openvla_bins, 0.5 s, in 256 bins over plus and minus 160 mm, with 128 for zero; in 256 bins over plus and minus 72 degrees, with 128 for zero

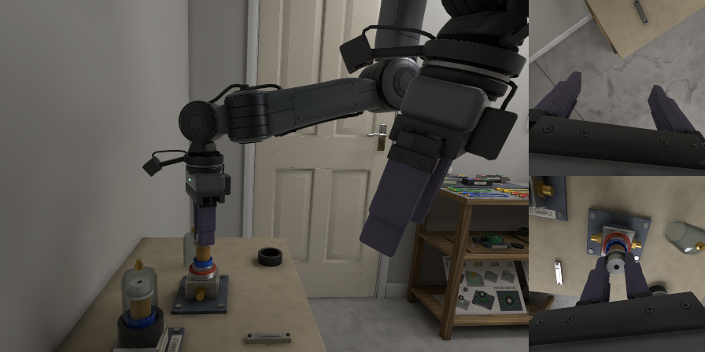R -112 111 583, -4 98 19, -42 -18 89, 24. L 126 41 292, -24 91 33, 61 -12 78, 94. Base. Camera 344, 4 -98 -19

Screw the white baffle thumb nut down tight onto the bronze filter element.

128 128 129 127 139 130 48 128 128 128 128 128 128 255 128 128 128
